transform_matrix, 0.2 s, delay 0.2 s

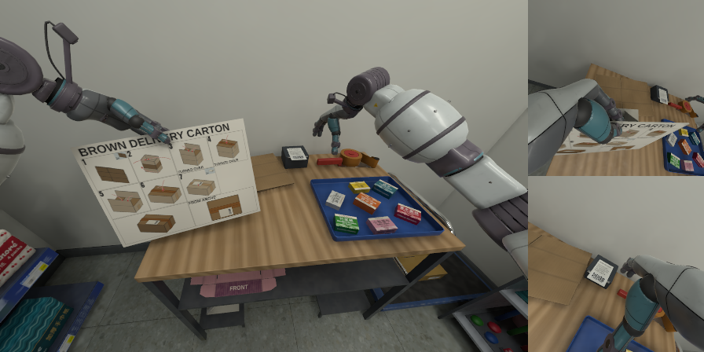R 854 -284 202, -8 8 -99, 100 6 -8, 119, tips 21 -32 141, 30 148 141, 6 149 141. L 665 233 331, -9 -81 -58, -83 -26 49, 0, tips 20 -46 153, 34 -61 154, 7 -67 154. Base. Camera 225 -5 536, 79 -4 -61, -6 -100 0
right matrix: -0.049 0.995 -0.084 0.854 0.995 0.055 0.078 -0.284 0.083 -0.080 -0.993 0.202; gripper: 0.119; thumb: 0.021 -0.032 0.141; index: 0.030 0.148 0.141; middle: 0.006 0.149 0.141
left matrix: 0.550 -0.830 -0.094 0.665 -0.529 -0.259 -0.808 0.233 0.647 0.494 -0.581 0.331; gripper: 0.000; thumb: 0.020 -0.046 0.153; index: 0.034 -0.061 0.154; middle: 0.007 -0.067 0.154
base: 0.000 0.000 0.000

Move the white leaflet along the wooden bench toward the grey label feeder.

right matrix: -0.107 0.990 -0.092 0.884 0.992 0.113 0.060 -0.195 0.070 -0.085 -0.994 0.172; thumb: 0.021 -0.033 0.140; middle: 0.006 0.149 0.142
left matrix: 0.614 -0.789 -0.001 0.680 -0.459 -0.356 -0.814 0.316 0.642 0.501 -0.581 0.334; thumb: 0.026 -0.074 0.142; index: 0.029 -0.048 0.148; middle: 0.007 -0.058 0.149
